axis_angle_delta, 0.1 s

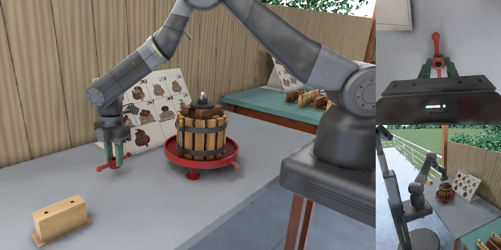R 586 367 48, 1 0 -100, -98 -19 -1, 33. Base. Camera -105 741 440, 67 -67 -34, -70 -71 2

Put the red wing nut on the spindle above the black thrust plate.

position: 0.0 0.0 0.4; gripper: 0.0
base: 0.0 0.0 0.0
